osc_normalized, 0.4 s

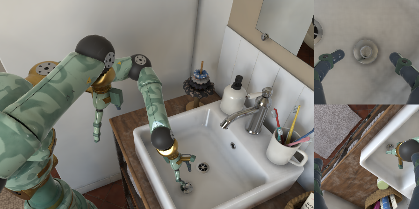R 299 52 392, 0 0 -100, 0 100 0, 83, tips 0 -50 96, 0 49 97. L 467 171 72, 50 -3 -87, -4 -100 1, 44, tips 0 28 97, 0 -27 97. Camera 536 -264 817, -26 66 -70, 93 36 0

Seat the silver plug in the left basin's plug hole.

[0.000, 0.000, 0.000, 0.000, 0.000, 0.000, -1.00, 0.000, 0.000, 0.000, 0.000, 0.000, 0.000, 0.013, -0.001, -0.032, 0.000, 0.000, 0.000, 0.07, 0.000, -0.031, -0.002, 0.000, -0.003, 0.002]
